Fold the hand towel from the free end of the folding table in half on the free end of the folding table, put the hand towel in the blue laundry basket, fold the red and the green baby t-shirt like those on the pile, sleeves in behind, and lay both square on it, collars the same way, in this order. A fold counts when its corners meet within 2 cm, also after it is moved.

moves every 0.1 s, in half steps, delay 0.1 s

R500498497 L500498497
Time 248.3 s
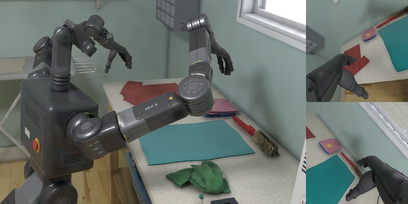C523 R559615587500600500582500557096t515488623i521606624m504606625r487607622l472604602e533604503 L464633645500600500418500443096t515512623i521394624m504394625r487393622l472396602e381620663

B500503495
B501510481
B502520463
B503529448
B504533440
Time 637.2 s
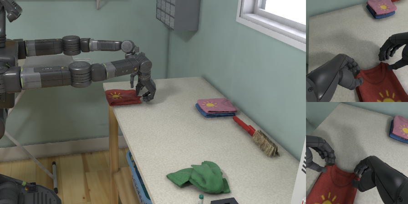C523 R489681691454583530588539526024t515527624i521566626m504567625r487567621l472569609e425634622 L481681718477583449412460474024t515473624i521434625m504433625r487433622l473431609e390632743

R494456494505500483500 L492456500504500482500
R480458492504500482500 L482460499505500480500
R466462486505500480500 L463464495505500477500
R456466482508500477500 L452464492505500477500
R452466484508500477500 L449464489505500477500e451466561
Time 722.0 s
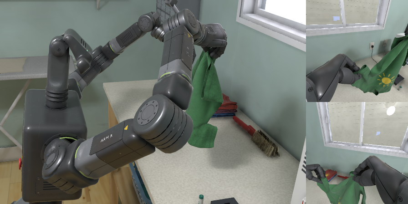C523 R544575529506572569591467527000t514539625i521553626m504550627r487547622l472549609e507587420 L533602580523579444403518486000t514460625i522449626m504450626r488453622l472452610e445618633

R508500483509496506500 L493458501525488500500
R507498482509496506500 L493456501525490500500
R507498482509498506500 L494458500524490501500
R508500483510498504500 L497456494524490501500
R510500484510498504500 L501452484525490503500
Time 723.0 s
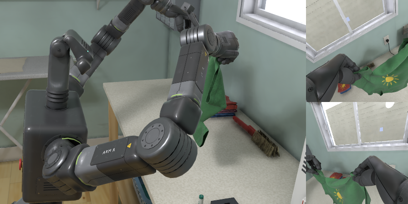C523 R549575522496560580592471527000t514539625i521553626m504550627r487547622l472549609e508596412 L534579577525596489405522477000t514460625i522449626m504450626r488453622l472452610e454591615

R510502484509496506500 L504450482525490503500e512446442
R508500486509498506500 L504450482525490503500e513450438
R508500486509498506500 L504452482525490503500e511452435
R508502486510496504500 L504450482525490503500
R508500486509496503500 L503452483525490503500
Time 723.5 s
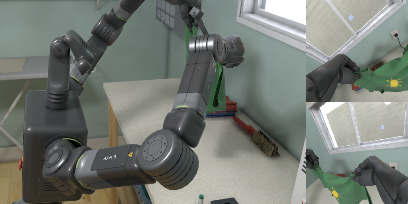C523 R551576519491554584593473527000t514539625i521553626m504550627r487547622l472549609e509600410 L535568574522597510407524474000t514460625i522449626m504450626r488453622l472452610e456581603

R504500490506498503500 L500470489517492500500
hold
hold
hold
hold
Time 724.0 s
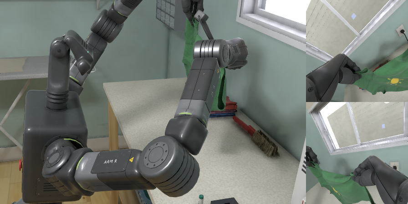C523 R552576517489551586593474527000t514539625i521553626m504550627r487547622l472549609e510603408 L536563572521595521408526472000t514460625i522449626m504450626r488453622l472452610e458575594

hold
R496498501 L496500501
hold
R496498504
hold
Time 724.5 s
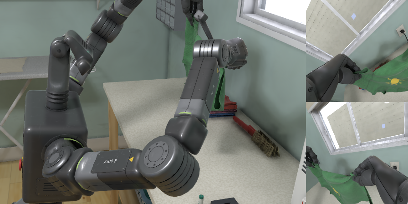C523 R552576517489551586593474527000t514539625i521553626m504550627r487547622l472549609e510603408 L536563573521595521408527472000t514460625i522449626m504450626r488453622l472452610e457575594

hold
hold
hold
hold
hold
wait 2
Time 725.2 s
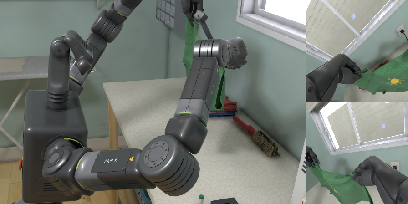C523 R552576517489551586593474527000t514539625i521553626m504550627r487547622l472549609e510603409 L536563573521596521408526472000t514460625i522449626m504450626r488453622l472452610e457575594

hold
hold
hold
hold
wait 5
R507508513497502497500 L509502511
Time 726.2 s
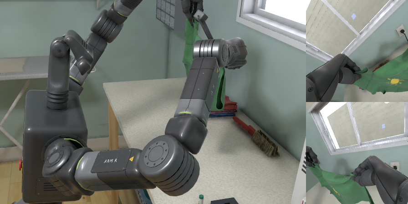C523 R552576517489551586593474527000t514540625i521553626m504550627r487547622l472549609e510603409 L536563573521596521408526472000t514460625i522449626m504450626r488453622l472452610e457575594

R519518524497502494500 L521508521500502497500
R526524531499502493500 L529512528500502494500
R529524531499502493500 L529512528500500492500
R526522531496502493500 L526510528500500492500
R524522527496502493500 L523508525501500493500
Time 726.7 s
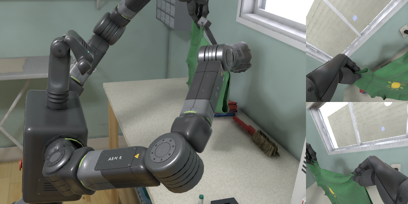C523 R558582524493553585592470526000t514540625i521553626m504550627r487547622l472549609e512603412 L542566578525595521409530473000t514460625i522449626m504450626r488453622l472452610e459578597

R524520527497502492500e512500520 L524508524500500494500
R527522527499502493500e510496521 L527510524500500494500
R526524528499502493500e513500524 L529510525500502492500
R526524528499502493500 L527512527500502492500
R526522528497502492500 L526510525499500493500
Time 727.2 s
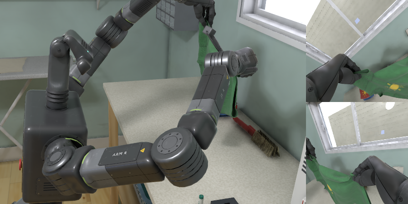C523 R567589531498555583590464526000t514540625i521553626m504550627r487547622l472549609e516604419 L551569585531593521410536474000t514460625i522449626m504450626r488453622l472452610e461583601

R526520528497502492500 L524510524500500494500
R526522528499502493500 L524510524501500493500
R526524528497502494500 L527510524501500493500
R526524528496502493500 L529510525500500494500
R527522527497502492500 L527510524500502494500e506510506
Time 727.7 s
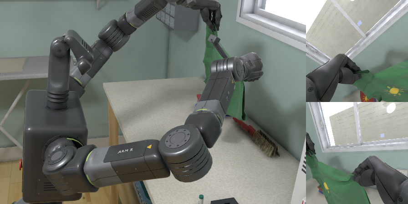C523 R574596539503558581588459526000t514540625i521553626m504550627r487547622l472549609e520605426 L558573592536591521412541474000t514460625i522449626m504450626r488453622l472452610e464587603

R526518522499502493500 L526510520501502493500
R524514518500502494500 L524508518501500493500
R524512518500502494500 L524506518500500494500
R526512517500502494500e507502524 L526506517500500494500
R526514517500502494500 L526508517500500494500
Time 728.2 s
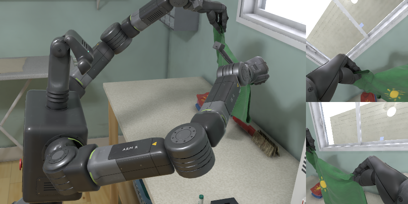C523 R581600544507558581586455525000t514540625i521553626m504550627r487547622l472549609e522607431 L565575597540589521414545475000t514460625i522449626m504450626r488453622l472452610e465589604

R526512517500502494500 L524508515500500494500
R526514520500502494500 L524506515500500494500
R524512518500502494500 L524506515501502493500
R526514517500502494500 L526506517
R526512517500502494500 L524508518501500496500
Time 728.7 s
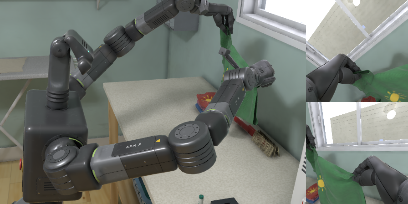C523 R589604550511558581584451524000t515540625i521554626m504550627r487547622l472549609e525610439 L573578602545587521416549476000t514460625i522449626m504450626r488453622l472452610e468592604

R524512518500502494500 L526508517500500494500
R524514518500500494500 L526508517501500493500
R524514518500500494500 L524508515
R526512517499502496500 L524508515501500496500
R526512517499502496500 L524506515500500494500
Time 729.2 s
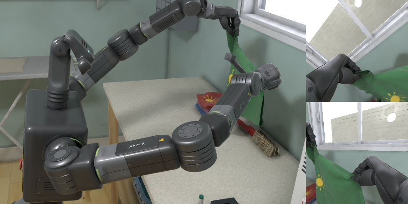C523 R596608555514558580582448524000t515540625i521554626m504550627r487547622l472549609e527613447 L581580607548585521418552476000t514460625i522449626m504450626r488453622l472452610e472595602

R526512517500502494500 L526506517501500493500
R524514518500502494500 L526508517501500493500
R523512517499502493500 L524508515500500494500
R524514515500502494500 L524506515500500494500
R524512515500502494500 L523506514
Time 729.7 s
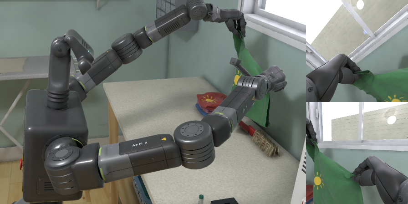C523 R603612559517558579580444524000t515540625i521554626m504550627r487547622l472549609e528617454 L587583611552583521421556476000t514460625i522449626m504450626r488453622l472452610e475597600

R513506510 L514504508501500496500
R503500503
hold
L494496497500500500500
hold
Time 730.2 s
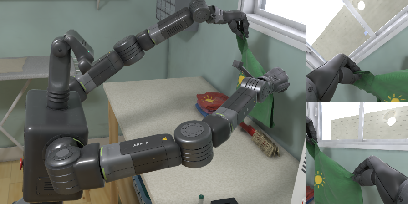C523 R606613561519558579579443523000t515540625i521554626m504550627r487547622l472549609e528619460 L590583613554581522422558477000t514460625i522449626m504450626r488453622l472452610e477599598

hold
hold
R496498496
L497496494
hold
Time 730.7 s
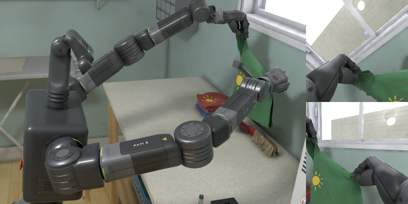C523 R606614561519558579579443523000t515540625i521554626m504550627r487547622l472549609e528619459 L590584613554582522422558477000t514460625i522449626m504450626r488453622l472452610e477598598

R496498496
hold
hold
hold
hold
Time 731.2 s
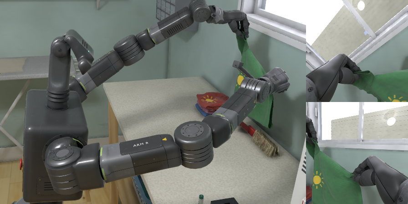C523 R606614561519558579579443523000t515540625i521554626m504550627r487547622l472549609e528619459 L590583613554582522422558477000t514460625i522449626m504450626r488453622l472452610e478598598

hold
hold
hold
hold
hold
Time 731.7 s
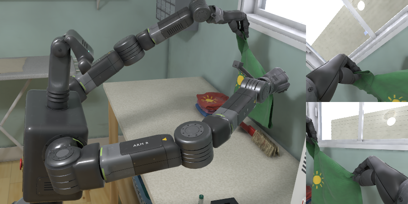C523 R606614561519558579579443523000t515540625i521554626m504550627r487547622l472549609e528619459 L590583613554582522422558477000t514460625i522449626m504450626r488453622l472452610e478598598

hold
hold
hold
hold
hold
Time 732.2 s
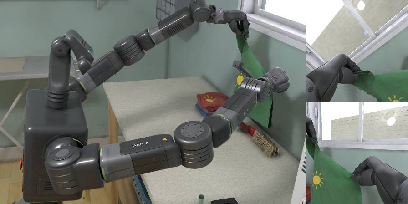C523 R606614561519558579579443523000t515540625i521554626m504550627r487547622l472549609e528619459 L590583613554582522422558477000t514460625i522449626m504450626r488453622l472452610e478598598

hold
hold
hold
hold
hold
hold
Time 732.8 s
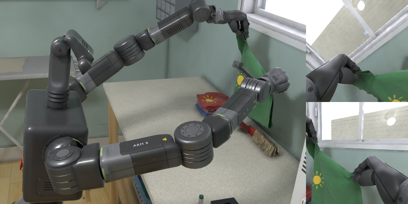C523 R606614561519558579579443523000t515540625i521554626m504550627r487547622l472549609e528619459 L590583613554582522422558477000t514460625i522449626m504450626r488453622l472452610e478598598

hold
R497506497 L497506497
R497514497e500506497 L497516497
R497520497e501506499 L497522500e493508516
R497520500e500510497 L497522500
R497520500e503512503 L497518497500502500500
R496522499e503512500 L497520497
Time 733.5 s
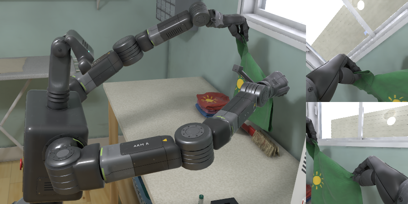C523 R606618561519558579579443523000t515540625i521554626m504550627r487547622l472549609e528621458 L591588612554582522422558477000t514460625i522449626m504450626r488453622l472452610e476600602

R497520497e501512499 L499520499
R494520497e503510497 L496520499
R484514496e500496486 L484514496499500501500
R472512492500500503500 L472512492499500504500
R465508488499500504500 L466508489499500504500
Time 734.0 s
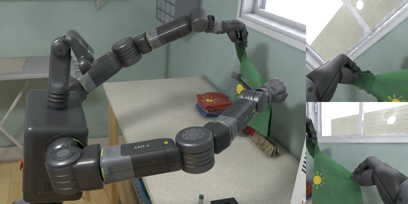C523 R606623561519558579579443523000t515540625i521554626m504550627r487547622l472549609e529622456 L590593612553582521421557477000t514460625i522449626m504450626r488453622l472452610e474603606

R462512488497500506500 L465510488499500504500
R463512489497500506500 L466512489499500504500
R465514490500500506500 L467510490500500506500
R467516490500500506500 L469514489499500507500
R470520490499500504500 L472516489497500506500
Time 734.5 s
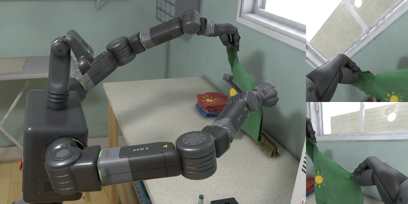C523 R596627558516560579582447523000t515540625i521554626m504550627r487547622l472549609e529623447 L581597610549584520419553476000t514460625i522449626m504450626r488453622l472452610e468604613

R470520490497498506500 L472520492497500506500
R472520492497498506500 L472520492499500507500
R472520492499500507500 L472520492499500507500
R472522492500500506500 L473520490499500507500
R473520490500500506500 L473520490497500506500
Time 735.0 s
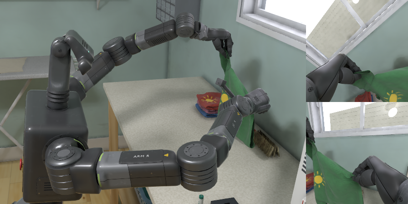C523 R589633556513562578584452524000t514540625i521554626m504550627r487547622l472549609e529627441 L574603608545587519416548475000t514460625i522449626m504450626r488453622l472452610e463606618

R473522490497500506500e497504483 L473520490497500506500
R472520492497500506500 L474520492500500506500
R472522492497500506500 L472522492500500506500
R473528490499500507500 L472524492499500507500
R473526493500498506500 L474524492497500506500e486504511
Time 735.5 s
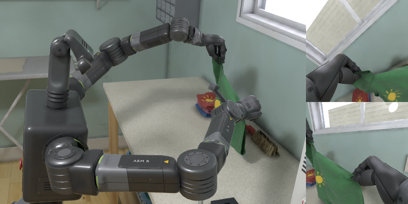C523 R583639554510564577587456525000t514540625i521554626m504550627r487547622l472549609e529630437 L567609606540590518414544475000t514460625i522449626m504450626r488453622l472452610e459608622

R474524492499498504500 L474524492497500506500e487502510
R473524490497500506500 L473524490499500507500
R472524492497500506500 L472522489499500507500
R473522493497500506500 L474522492
R483514495 L483514495499500504500
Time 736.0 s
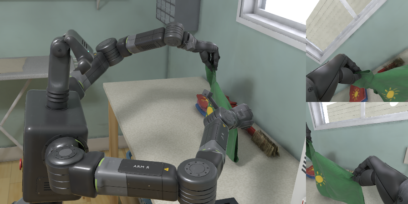C523 R577646552507565576588461526000t514540625i521553626m504550627r487547622l472549609e528633434 L561616604536592516412539474000t514460625i522449626m504450626r488453622l472452610e456609624

hold
hold
hold
hold
hold
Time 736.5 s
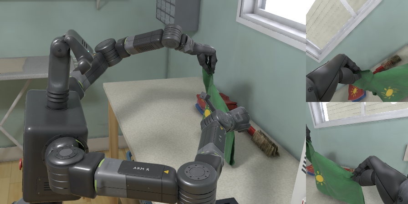C523 R575648552506566575589462526000t514540625i521553626m504550627r487547622l472549609e528634433 L559618603534593516411537474000t514460625i522449626m504450626r488453622l472452610e455610625

R499496499 L499494499
hold
L499496499
hold
hold
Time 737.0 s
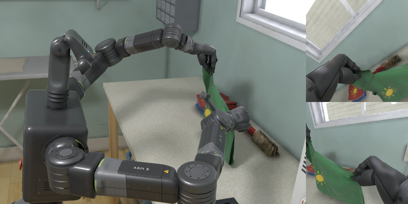C523 R575648552506566575589462526000t514540625i521553626m504550627r487547622l472549609e528634433 L559617603534593516411537474000t514460625i522449626m504450626r488453622l472452610e455609625

hold
hold
hold
hold
hold
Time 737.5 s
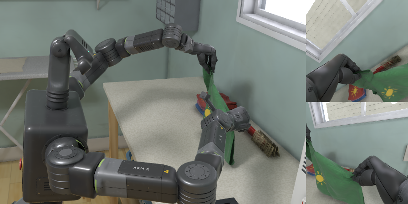C523 R575648552506566575589462526000t514540625i521553626m504550627r487547622l472549609e528634433 L559617604534593516411537474000t514460625i522449626m504450626r488453622l472452610e455609625

hold
hold
hold
hold
hold
